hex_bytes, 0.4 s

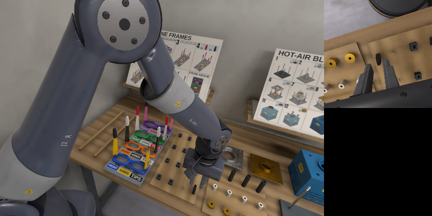R 155 503 328, 0 100 1, -92 0 40, 22. Camera 568, 4 55 83, 100 -8 0

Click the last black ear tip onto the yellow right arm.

8058109B57FF80081CCDC
